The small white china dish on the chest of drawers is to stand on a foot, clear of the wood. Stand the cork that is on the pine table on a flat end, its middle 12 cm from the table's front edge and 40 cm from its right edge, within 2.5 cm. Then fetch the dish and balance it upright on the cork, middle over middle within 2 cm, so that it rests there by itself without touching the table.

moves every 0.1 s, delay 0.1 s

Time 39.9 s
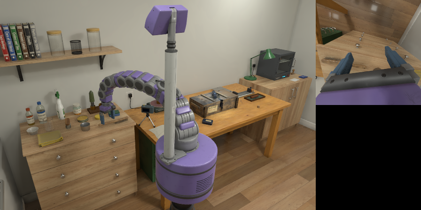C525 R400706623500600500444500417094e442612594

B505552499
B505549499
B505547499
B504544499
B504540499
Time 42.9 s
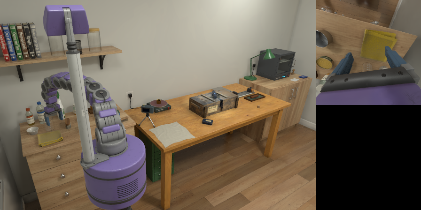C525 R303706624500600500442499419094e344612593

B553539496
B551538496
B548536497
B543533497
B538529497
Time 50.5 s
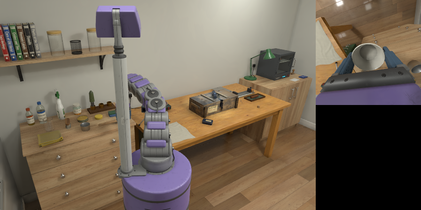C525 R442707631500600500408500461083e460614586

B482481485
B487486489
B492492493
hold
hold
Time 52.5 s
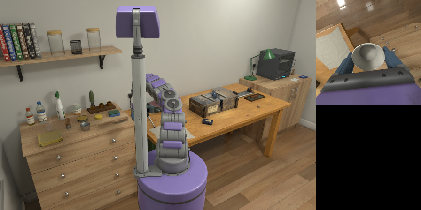C525 R466707638500600500407500464083e485613590

B519472499
B521469499
B523467499
B524465499
B526463499
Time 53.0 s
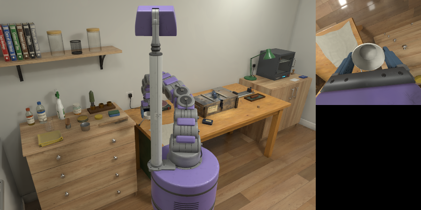C525 R483707649500600500407500464083e503613601

B527460499
B529458499
B530456499
B531454499
B532452499
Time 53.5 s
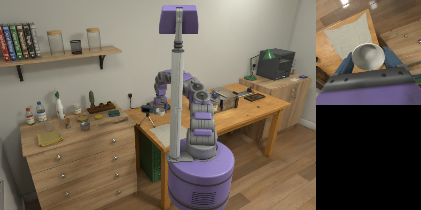C525 R508707665500600500407500464083e528613617

B534451499
B535449498
B536448498
B537446499
B538445499
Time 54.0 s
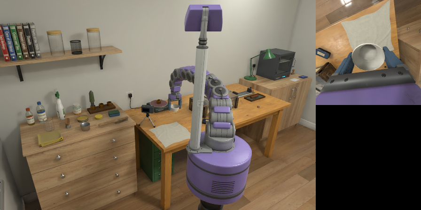C525 R538707684500600500406500465083e558613636

B539444498
B539443498
B540441498
B541440498
B541440499
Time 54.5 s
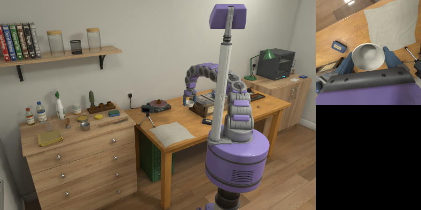C525 R576707708500600500406500466083e592613657

B541440499
B542439498
B542438498
B542438498
B543438498
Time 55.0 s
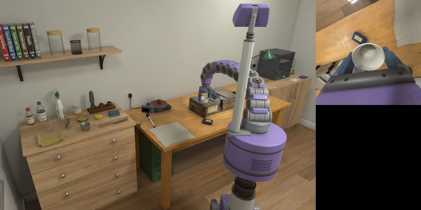C525 R608707727500600500406500466083e627613679

B543438498
B542439499
B542439499
B542439498
B542439498
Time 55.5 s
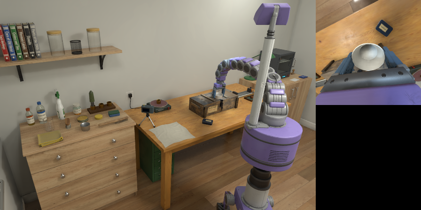C525 R645707750500600500406500467083e663613702

B541440498
B540441498
B540442499
B540443499
B539443498
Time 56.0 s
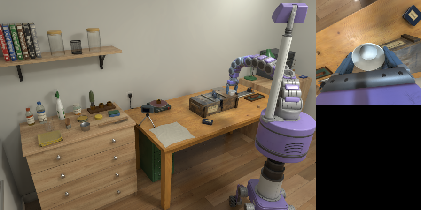C525 R683707773500600500405500467083e698614722

B537445498
B536446499
B536448499
B535449498
B534451498
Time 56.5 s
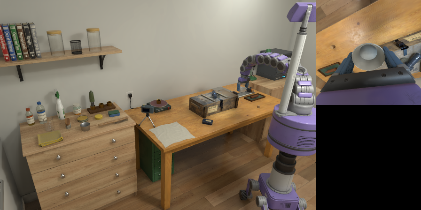C525 R712707790500600500405500468083e730614741

B533453499
B531455499
B530456499
B529458499
B527460499
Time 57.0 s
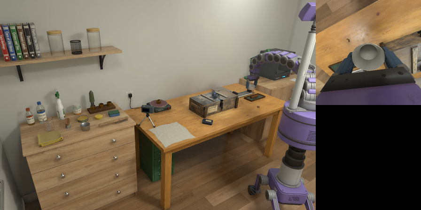C525 R741707807500600500405500468083e756614757

B525463499
B524465499
B523467499
B521470499
B519472499
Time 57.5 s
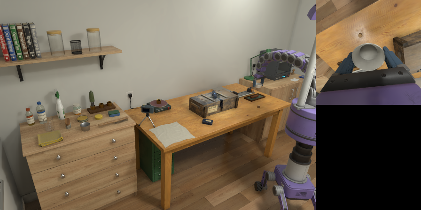C525 R760707817500600500405500469083e777614769

B517474499
B516477499
B514480499
B512483500
B510485500
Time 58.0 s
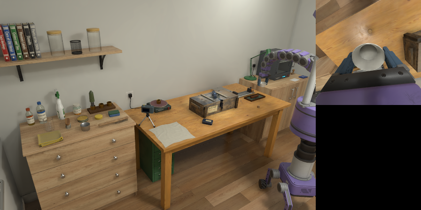C525 R774707825500600500405500469083e790614776

B508487500
B507490500
B505493500
B503496500
hold
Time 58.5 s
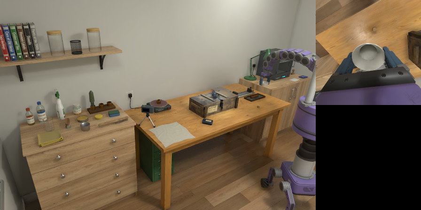C525 R778707828500600500405500469083e795614779

hold
R499500499
R498510498
R495522498
R492534498
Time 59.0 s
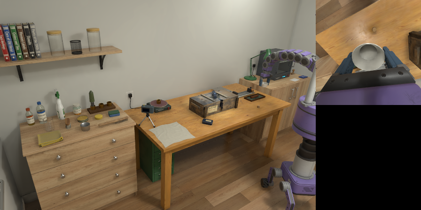C525 R776715827500600499405500469083e794618780

R491540498
R490543497
R490544497
R490541498
R490539498
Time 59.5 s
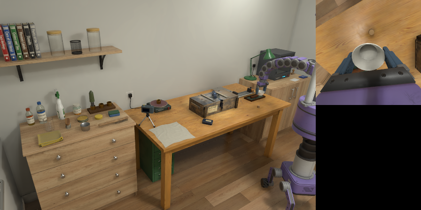C525 R771738826501600499405500469083e791638784

R491533498
R493529497
R496522498
R498517498
R499508499
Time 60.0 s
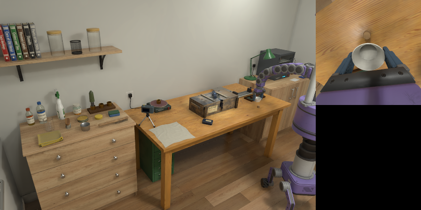C525 R767754825500600499405500469083e789652785

hold
hold
hold
R500497500
hold
R500497500
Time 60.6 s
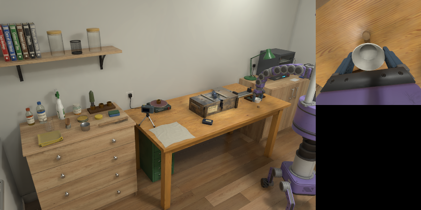C525 R766754826500600500405500469083e789653785

hold
hold
hold
R503499489
R506501480
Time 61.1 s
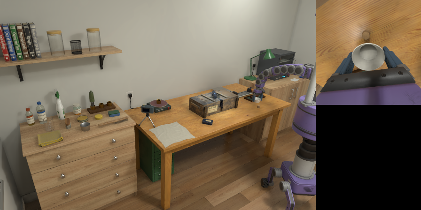C525 R767754823500600500405500469083e788651784

R508502478
R507506480500500501500
R505508486
R503509492
R501509495
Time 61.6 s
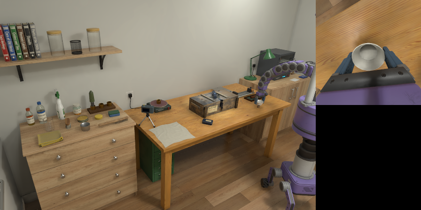C525 R770758816499600500405500469083e789649781

R501506498
R502502499
hold
hold
hold
R501500499500500500511
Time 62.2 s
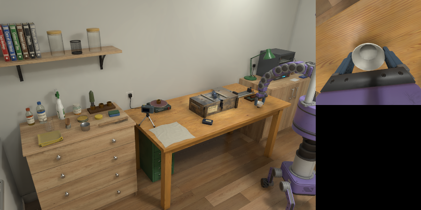C525 R770760816499600500405499469083e789651781

hold
hold
hold
R501493499
R500485499
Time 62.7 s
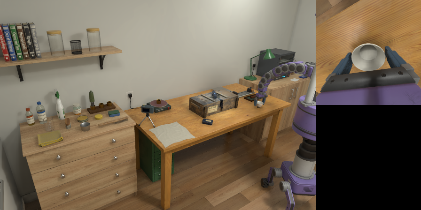C525 R770761815499600500405500469094e789650781

R500475499
R500467498
R500462498
R499459500
R499462499
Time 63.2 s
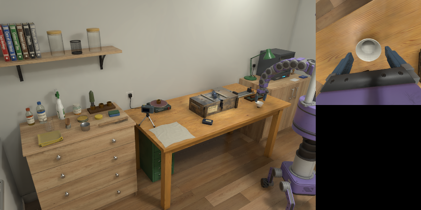C525 R770745815500600500405500469094e787635778

R500467499
R500477498
R500489498
hold
hold
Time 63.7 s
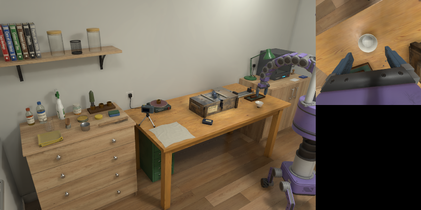C525 R770733815500600500405500469094e786627776

hold
hold
R502499499
hold
hold
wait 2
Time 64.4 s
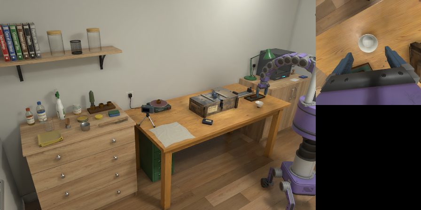C525 R770733815500600500405500469094e787627776

hold
hold
hold
hold
hold
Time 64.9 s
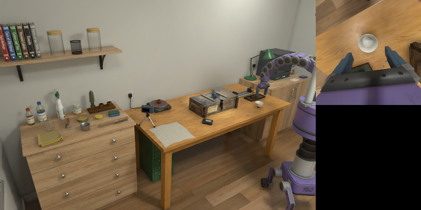C525 R770733815500600500405500469094e787627776

done
